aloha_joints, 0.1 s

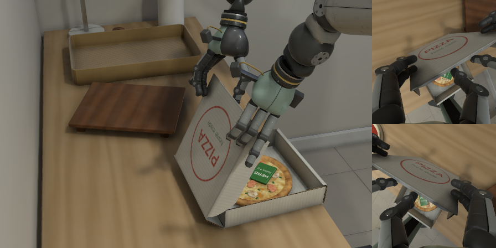R joints 112 40 -110 115 -51 3 -140, 553 -69 229, 27 38 -88, 62 -77 -15, 70, tips 0 -44 146, 23 43 147, 0 43 147, -23 102 129. L joints 117 38 -115 120 -51 -3 -124, 541 69 229, 34 -33 -88, -46 -88 15, 70, tips 0 45 145, 23 -42 146, 0 -43 146, -23 -100 131. Torso joints 792. Base. Camera 840 849 791, -18 -81 -56, -97 22 -1
[2.039, 0.659, -2.001, 2.092, -0.882, -0.053, -2.159, 0.55, 0.000, 0.045, 0.145, 0.023, -0.042, 0.146, 0.000, -0.043, 0.146, -0.023, -0.100, 0.131, 1.954, 0.701, -1.922, 2.000, -0.894, 0.048, -2.442, 0.55, 0.000, -0.044, 0.146, 0.023, 0.043, 0.147, 0.000, 0.043, 0.147, -0.023, 0.102, 0.129, 0.792, 0.000, 0.000, 0.000]

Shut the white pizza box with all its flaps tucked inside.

[2.036, 0.624, -2.001, 2.102, -0.912, -0.119, -2.059, 0.55, 0.000, 0.044, 0.145, 0.023, -0.043, 0.146, 0.000, -0.043, 0.146, -0.023, -0.103, 0.128, 1.950, 0.680, -1.923, 2.022, -0.913, -0.032, -2.351, 0.54, 0.000, -0.043, 0.145, 0.023, 0.043, 0.147, 0.000, 0.043, 0.147, -0.023, 0.103, 0.129, 0.792, 0.000, 0.000, 0.000]
